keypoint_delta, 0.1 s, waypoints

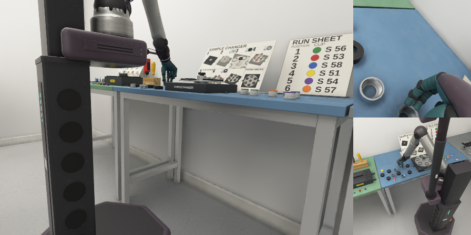R -58 6 1221, 0 100 0, 43 0 90, 32, tips 15 23 124, 24 69 125, 7 70 125, -10 40 63, -21 39 57. Base. Camera 861, 1 17 98, 100 -3 0

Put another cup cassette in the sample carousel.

R519467481507501514495501486t502529491i498485496m499485494r500500497l500500498 B500500500
